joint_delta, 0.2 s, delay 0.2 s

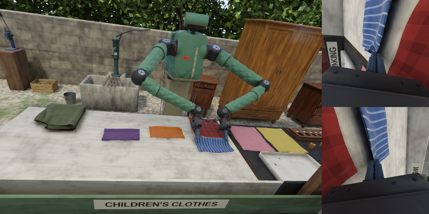R joints 74 28 -109 104 14 -71 13, 800 -11 827, 77 0 -64, 64 0 77, 2. L joints 64 49 -97 110 10 -61 0, 799 209 827, 76 0 -65, -65 0 -76, 2. Torso joints 762. Base. Camera 1697 -454 1565, -86 14 -48, 9 99 12

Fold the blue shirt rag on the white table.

R501501501501502500498518 L501499500500500498499518 B500500500
